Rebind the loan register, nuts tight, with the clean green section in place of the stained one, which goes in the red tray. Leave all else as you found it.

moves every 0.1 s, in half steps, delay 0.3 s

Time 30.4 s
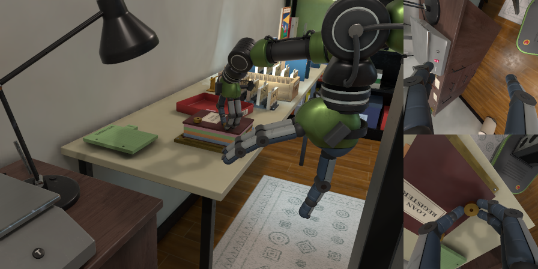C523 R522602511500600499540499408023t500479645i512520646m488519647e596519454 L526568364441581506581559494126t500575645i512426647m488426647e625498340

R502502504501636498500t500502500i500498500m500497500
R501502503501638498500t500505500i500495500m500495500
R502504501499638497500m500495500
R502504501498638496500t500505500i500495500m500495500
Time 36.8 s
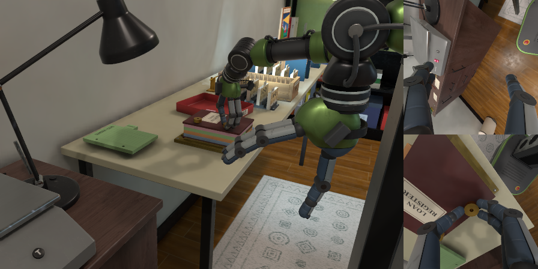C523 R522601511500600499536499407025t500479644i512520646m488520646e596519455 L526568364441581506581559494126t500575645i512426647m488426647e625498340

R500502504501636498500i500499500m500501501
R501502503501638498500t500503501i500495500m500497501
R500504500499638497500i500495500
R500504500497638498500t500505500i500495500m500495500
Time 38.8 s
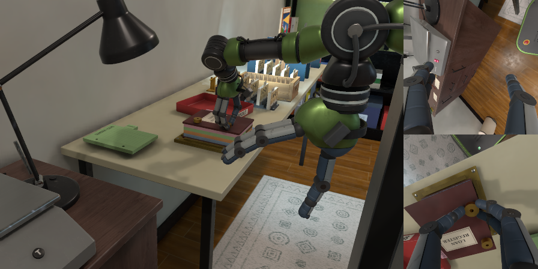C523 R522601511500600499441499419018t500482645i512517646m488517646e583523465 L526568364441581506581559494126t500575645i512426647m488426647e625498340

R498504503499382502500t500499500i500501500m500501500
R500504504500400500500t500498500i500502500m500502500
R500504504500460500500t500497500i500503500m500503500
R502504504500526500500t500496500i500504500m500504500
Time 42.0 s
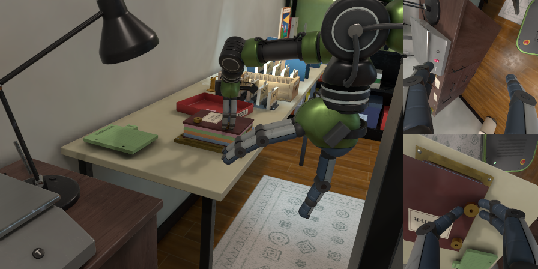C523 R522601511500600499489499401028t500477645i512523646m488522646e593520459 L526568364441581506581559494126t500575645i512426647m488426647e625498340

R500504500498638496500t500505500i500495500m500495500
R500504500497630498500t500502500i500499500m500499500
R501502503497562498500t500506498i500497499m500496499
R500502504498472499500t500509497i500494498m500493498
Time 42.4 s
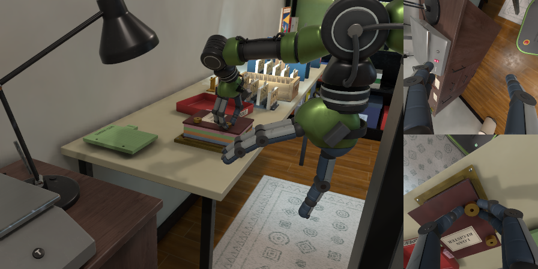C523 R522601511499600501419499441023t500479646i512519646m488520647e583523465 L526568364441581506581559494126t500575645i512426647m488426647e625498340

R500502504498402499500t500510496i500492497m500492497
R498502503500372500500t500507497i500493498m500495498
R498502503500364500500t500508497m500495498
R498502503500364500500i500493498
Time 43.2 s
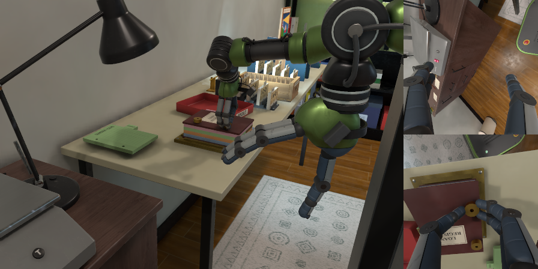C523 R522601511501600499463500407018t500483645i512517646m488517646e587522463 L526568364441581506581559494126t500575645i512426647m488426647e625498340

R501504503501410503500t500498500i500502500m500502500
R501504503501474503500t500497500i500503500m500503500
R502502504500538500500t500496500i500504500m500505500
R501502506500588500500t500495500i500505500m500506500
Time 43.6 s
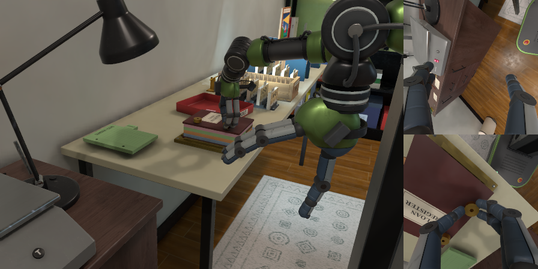C523 R522601511501600499543499410020t500481645i512518646m488518646e596519454 L526568364441581506581559494126t500575645i512426647m488426647e625498340

R502502508500614500500t500495500
R500504507503628499500t500497500
R501504506501636498500
R501502503501638498500t500504500i500495500m500496500
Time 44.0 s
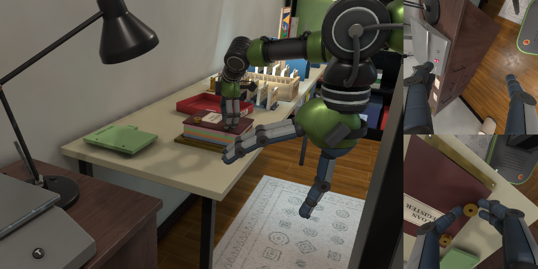C523 R522601511500600499516499401029t500477645i512522646m488523646e595520456 L526568364441581506581559494126t500575645i512426647m488426647e625498340

R502502501499638497500i500495500
R501504498499636497500t500504500
R501504498497636498500t500504500i500495500m500496500
R500504500497594498500t500504500m500496500
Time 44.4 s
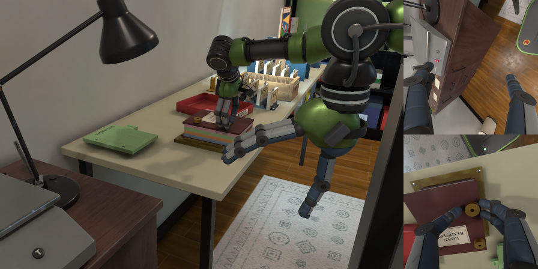C523 R522601512499600500439499420029t500476645i512522647m488523646e587522463 L526568364441581506581559494126t500575645i512426647m488426647e625498340

R501502503497508498500t500504500i500499500
R500504504498428499500t500501500i500499499m500501500
R500504504500380500500t500504498i500495498m500498499
R500504504499366502500t500507497i500493497m500496498
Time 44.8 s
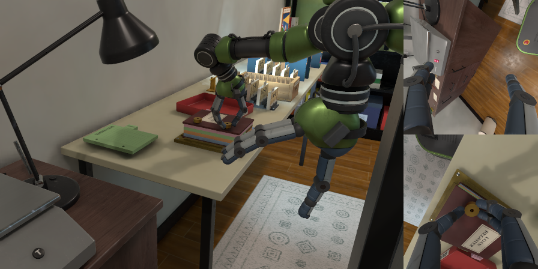C523 R522601511500600500403500475020t500481645i512518647m488518646e576524468 L526568364441581506581559494126t500575645i512426647m488426647e625498340

R498502503500364500500i500493498
R498502503500364500500i500493498m500495499
R498502503500362500500t500507498i500492498m500494499
R498502503499368502500t500504499i500496499m500497500
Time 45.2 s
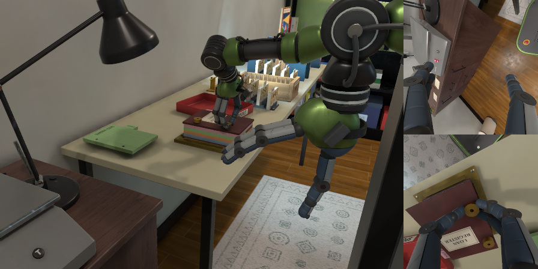C523 R522601511500600499447499415018t500482644i512517646m488518646e586522463 L526568364441581506581559494126t500575645i512426647m488426647e625498340

R498502503499380502500t500501500i500500499m500500499
R498504503499394502500t500499500i500502500m500502500
R500504504501446503500t500497500i500503500m500503500
R501504503501514503500t500496500i500504500m500505500
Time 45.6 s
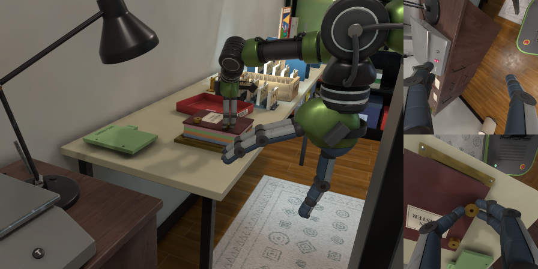C523 R522601511501600499515499401018t500482645i512517646m488517646e594520458 L526568364441581506581559494126t500575645i512426647m488426647e625498340

R502502504499570502500
R501502506500606500500i500503500m500502500
R501502506500624500500t500498500i500503500m500501500
R500504504501634498500t500498500m500501500
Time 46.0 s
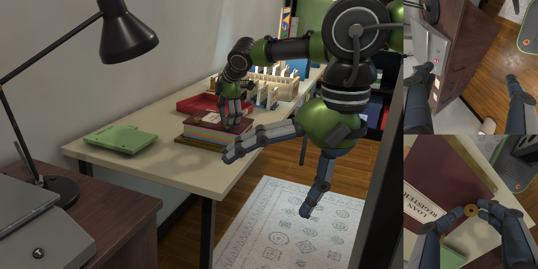C523 R522601511500600499531499405026t500478645i512521646m488522646e596519455 L526568364441581506581559494126t500575645i512426647m488426647e625498340

R500504504501636498500t500503501i500496501m500498501
R501504503501638498500m500497501
R502502501499638497500t500504500i500495500
R502502501499638497500t500504500i500495500m500495500
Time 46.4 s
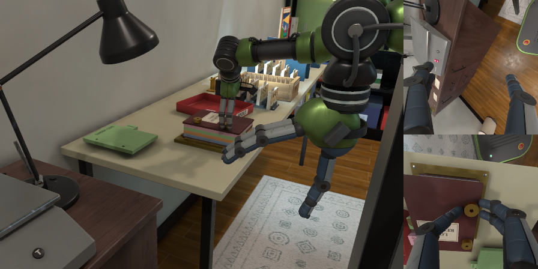C523 R522601511499600499455499410029t500477645i512523646m488523646e588522462 L526568364441581506581559494126t500575645i512426647m488426647e625498340

R500502500497628498500t500503499i500498499m500499499
R500502500497590498500t500506498i500495498m500496498
R499504502497546498500t500509496i500492497m500494497
Rt500511496i500491497m500492498
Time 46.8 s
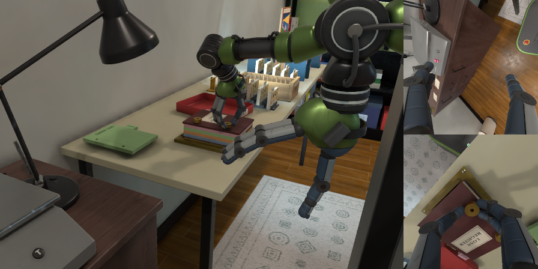C523 R522601511499600501404500472020t500481646i512518647m488519647e577524468 L526568364441581506581559494126t500575645i512426647m488426647e625498340

Rt500506498i500494498m500495499
R501502503t500506498
R501502503500492500500
R500502504499454502500
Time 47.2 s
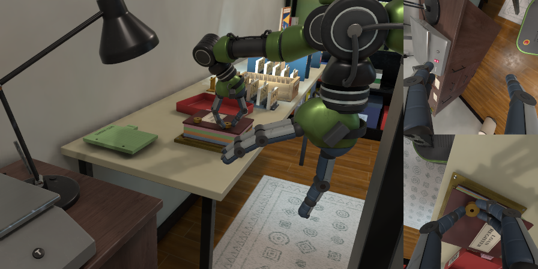C523 R522601511500600500400500492017t500483645i512517646m488518646e574524469 L526568364441581506581559494126t500575645i512426647m488426647e625498340

R498504503499410502500
R500502504499378502500
R498502503500366500500
R497502505502364501500t500508498i500493498m500495499
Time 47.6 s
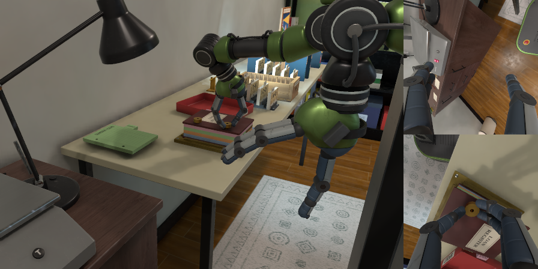C523 R522601511500600499405500469018t500483645i512517646m488518646e577524468 L526568364441581506581559494126t500575645i512426647m488426647e625498340

R497504505502364501500t500509497m500494498
R498504503501364503500t500510496i500491497m500493498
R498504503499366502500t500506498i500495498m500496499
R498504503500376500500t500502500i500498500m500499500
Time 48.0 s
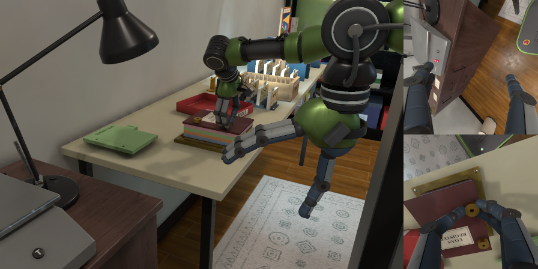C523 R522601511500600499458499409017t500483645i512517646m488517646e588522462 L526568364441581506581559494126t500575645i512426647m488426647e625498340

R499504502500386500500t500499500i500501500m500501500
R501504503500420500500t500498500i500502500m500502500
R501504503499486502500t500497500i500504500m500504500
R501504506500550500500t500496500i500505500m500505500
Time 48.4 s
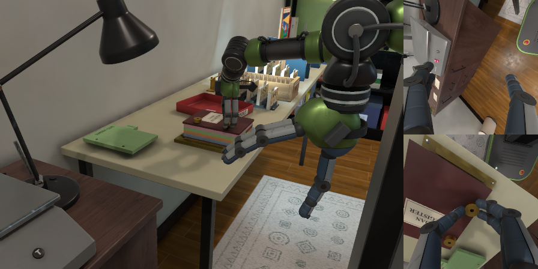C523 R522601511501600499525499403018t500482645i512517647m488518646e594520457 L526568364441581506581559494126t500575645i512426647m488426647e625498340

R501504506500594500500t500494500i500505500m500505500
R503502507503618499500t500494500
R501502506503630499500t500497500
R501502506501636498500t500500501i500499500
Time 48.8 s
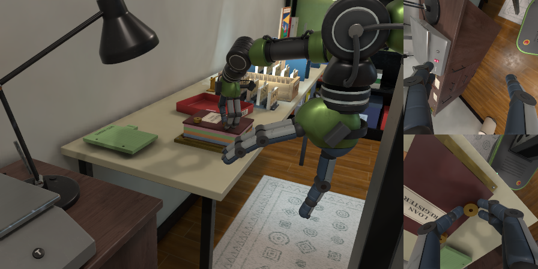C523 R522601511501600499529499404026t500478645i512521647m488521646e596519455 L526568364441581506581559494126t500575645i512426647m488426647e625498340

R501504503501638498500t500504500i500495500m500496500
R500504500499638497500t500505500
R500504500499638497500t500506500i500495500
R500502500497636498500t500505500i500496500m500496500
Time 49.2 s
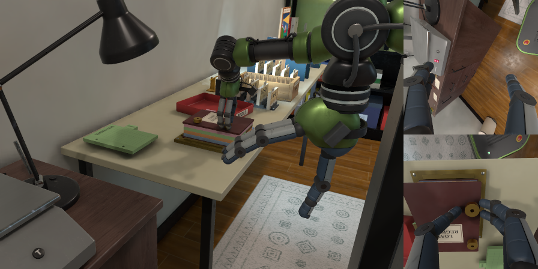C523 R522601512499600500445499417031t500475646i512522647m488524646e586522463 L526568364441581506581559494126t500575645i512426647m488426647e625498340

R502502501497578498500t500504500i500497500m500496500
R500502504498490499500i500501500
R500504504498412499500t500504498i500496498m500498499
R500504504500376500500t500507497i500493498m500497499
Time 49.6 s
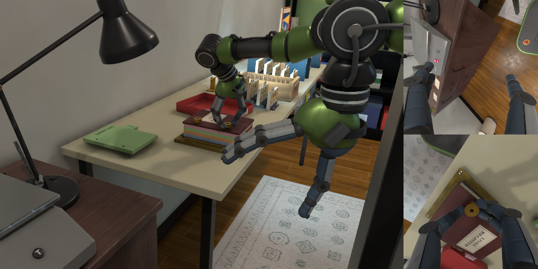C523 R522601511500600500403500478021t500481646i512518647m488519646e576524468 L526568364441581506581559494126t500575645i512426647m488426647e625498340

R500502504500364500500t500508497i500492498m500497499
R498502503499364502500t500508497m500496498
R498502503499362502500t500509497i500491497m500494498
R498504503499364502500
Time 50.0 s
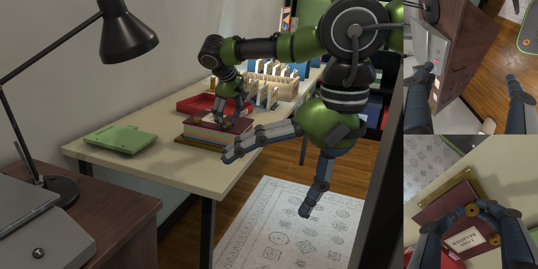C523 R522601511500600500426500433018t500483645i512518646m488518646e581523466 L526568364441581506581559494126t500575645i512426647m488426647e625498340

R498502503502370501500t500504498i500496498m500497499
R499504502499382502500t500499500i500501500m500501500
R501504503499400502500t500498500i500502500m500502500
R500504504499460502500t500497500i500503500m500504500
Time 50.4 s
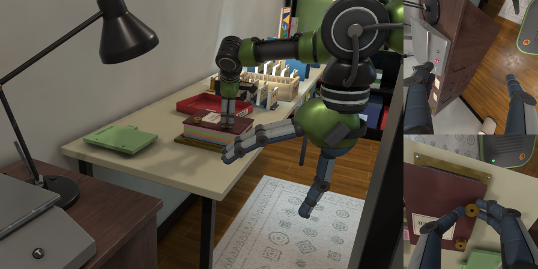C523 R522601512501600499500499400017t500483645i512517647m488517646e592521460 L526568364441581506581559494126t500575645i512426647m488426647e625498340

R500502504501526503500t500496500i500504500m500505500
R501502503501580503500t500495500i500506500m500506500
R501502506500610500500m500504500
R501504506500626500500i500503500m500502501
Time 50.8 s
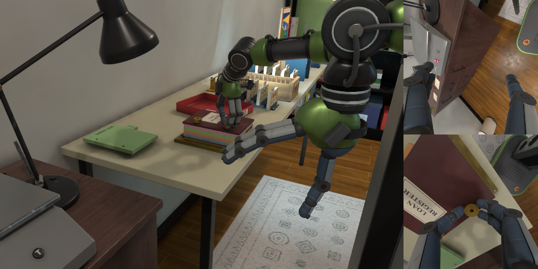C523 R522601511501600499541499409024t500479645i512520646m488520646e596519454 L526568364441581506581559494126t500575645i512426647m488426647e625498340

R501504506501634498500t500498501
R501504503501638498500t500504501i500495500m500497501
R501502503499638497500m500495500
R500502500498638499500t500505500m500495500
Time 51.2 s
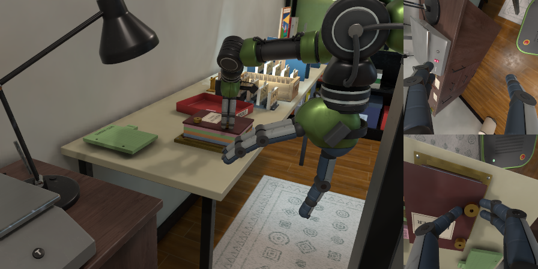C523 R522601511499600499481499402032t500476645i512524647m488524646e593521459 L526568364441581506581559494126t500575645i512426647m488426647e625498339

R500504500497638498500t500505500i500495500m500495500
R500504500497610498500t500502499i500499500m500499500
R499502502498526496500t500505498i500497499m500497499
R498502503498440499500t500508497i500494498m500495498
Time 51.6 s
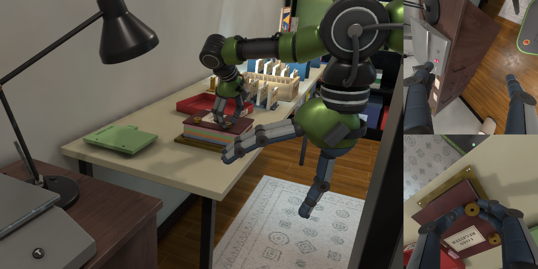C523 R522601511499600501415499448023t500480646i512520647m488520647e582523465 L526568364441581506581559494126t500575645i512426647m488426647e625498340

R498504503498386499500t500511496i500492497m500492497
R500504504499368502500t500507497i500494498m500496498
R498502503499364502500t500507497i500494498m500496499
R498502503499362502500t500508497i500493498m500495499
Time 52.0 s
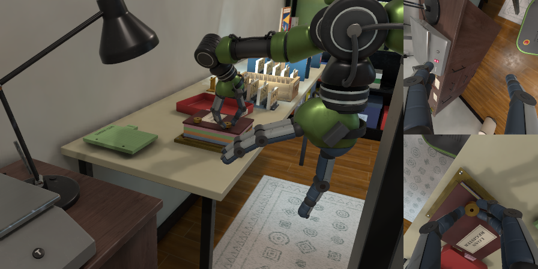C523 R522601511500600500415500447018t500483645i512518646m488517646e580523466 L526568364441581506581559494126t500575645i512426647m488426647e625498340

R498504503500362500500t500509497i500492497m500493498
R498504503502366501500t500506498i500495498m500495498
R499504502499378502500t500501500i500499500m500499500
R499504502499390502500t500499500i500501500m500501500
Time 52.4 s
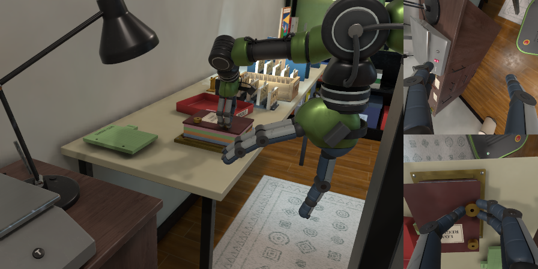C523 R522601511500600499471499404018t500483644i512518646m488517646e588522462 L526568364441581506581559494126t500575645i512426647m488426647e625498340

R500504504499434502500t500497500i500503500m500503500
R501504503501500503500t500497500i500504500m500504500
R502504504499560502500t500496500i500504500m500505500
R501504506499600502500m500503500
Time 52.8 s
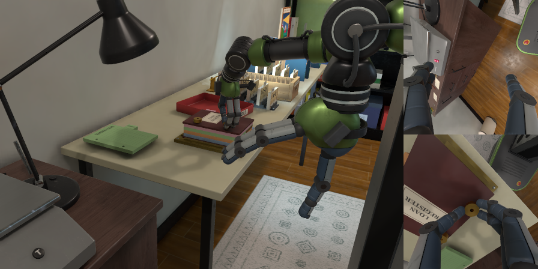C523 R522601511501600500546499411021t500481645i512519646m488518646e596519454 L526568364441581506581559494126t500575645i512426647m488426647e625498340

R500502507500622500500
R500502504501632498500t500498500i500501500m500501500
R501502503501636498500t500501501i500498501m500499501
R502504501501638498500t500503501i500496501m500496501
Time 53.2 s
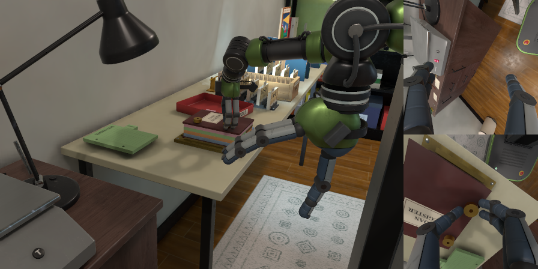C523 R522601511500600499499499400028t500478645i512523646m488522646e593520458 L526568364441581506581559494126t500575645i512426647m488426647e625498340

R502504501499638497500i500495500
R502504501499638497500t500505500i500494500m500495500
R500502500497630498500t500503499i500497499m500497499
R499502502497562498500t500507498i500494498m500494498
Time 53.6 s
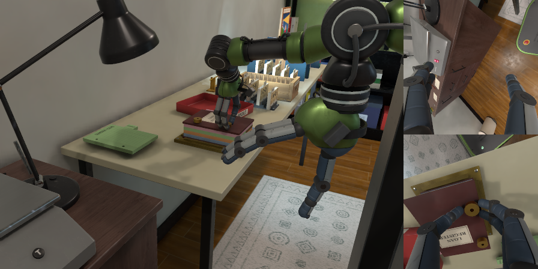C523 R522601511499600500426499433024t500479646i512520647m488520647e583523465 L526568364441581506581559494126t500575645i512426647m488426647e625498340

R498502503498472499500t500511496i500491497m500491497
R501504503498402499500t500512496i500491497m500491497
R501504503500372500500i500491497m500491497
R500502504500364500500t500511496
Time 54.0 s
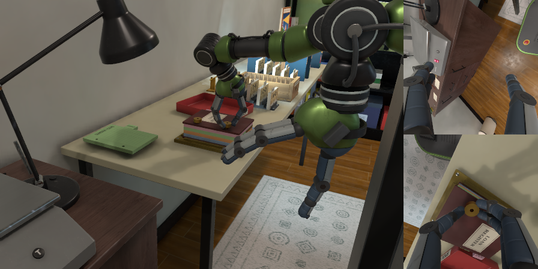C523 R522601511500600500403500476020t500481645i512518647m488518647e576524468 L526568364441581506581559494126t500575645i512426647m488426647e625498340

R498502506500364500500i500491497
R497504505499364502500m500490497
R498504503499364502500t500509497i500492498m500492498
R498504503499372502500t500504499i500497499m500497499
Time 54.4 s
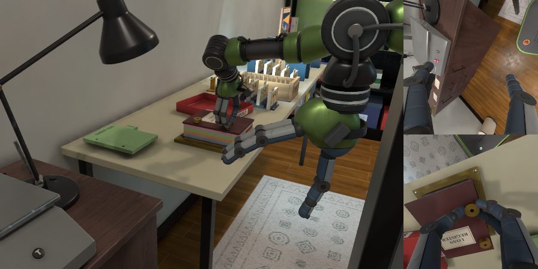C523 R522601511501600499454500411018t500483645i512517646m488518647e587522463 L526568364441581506581559494126t500575645i512426647m488426647e625498340

R499504502501384503500t500499500i500501500m500501500
R500504504501410503500t500498500i500502500m500502500
R501504503501472503500t500497500i500503500m500503500
R500502504499538502500t500496500i500504500m500504500
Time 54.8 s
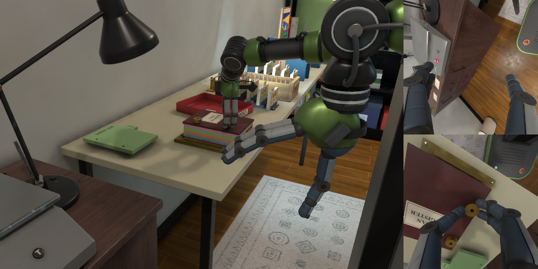C523 R522601511501600499522499402019t500482645i512517647m488518647e594520458 L526568364441581506581559494126t500575645i512426647m488426647e625498340

R500502504499588502500t500495500i500505500m500504500
R501502506500616500500t500495500
R501504506501628498500t500497500m500502500
R501504506501636498500
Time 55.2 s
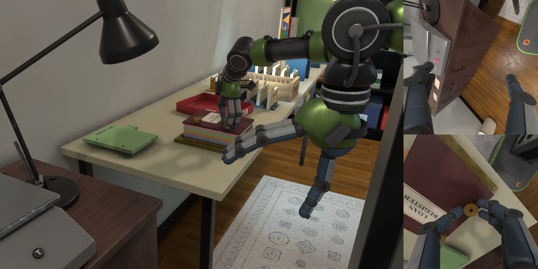C523 R522601511500600499532499405026t500478645i512521647m488522647e596519454 L526568364441581506581559494126t500575645i512426647m488426647e625498340

R501502503501636498500t500505500i500495500m500494500
R502502501499638497500t500505500m500494500
R500504500499636497500t500505500i500495500
R500504500497638498500t500505500i500495500m500495500
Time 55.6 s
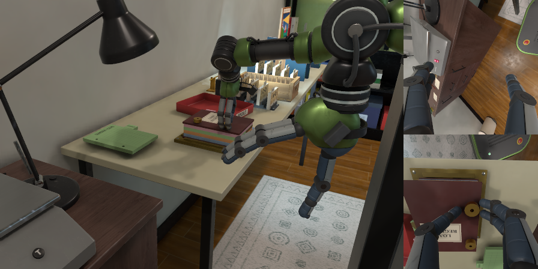C523 R522601512499600500457499410033t500474645i512524647m488524647e590522461 L526568364441581506581559494126t500575645i512426647m488426647e625498340

R500504500497616498500t500501499i500498499m500498499
R502502501497572498500t500504498i500496498m500496498
Rt500508496i500493497m500493497
R501502503498508499500t500510496i500492497m500492497
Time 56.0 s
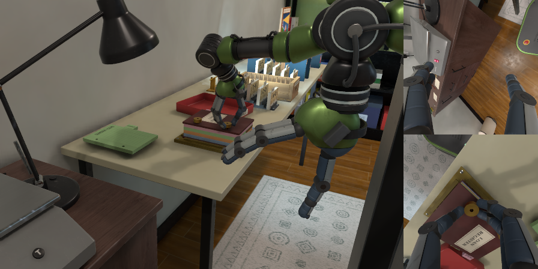C523 R522601511499600501405499470021t500480646i512519647m488518647e578523467 L526568364441581506581559494126t500575645i512426647m488426647e625498340

Rt500509497
Ri500491498
R501504503500482500500
R500504504500446500500
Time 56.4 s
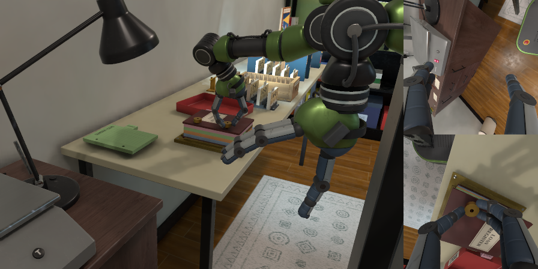C523 R522601511500600500400500492018t500482644i512518646m488517646e575524469 L526568364441581506581559494126t500575645i512426647m488426647e625498340

R500504504499412502500i500491497
R500504504499394502500
R500504504500388500500
R500504504502388501500
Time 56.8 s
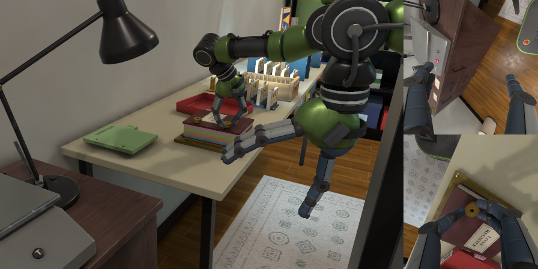C523 R522601511500600500403500474018t500482644i512518647m488517646e575524468 L526568364441581506581559494126t500575645i512426647m488426647e625498340

R500502504502404501500
R500498504500440500500
R500496504500474500500
R500496504
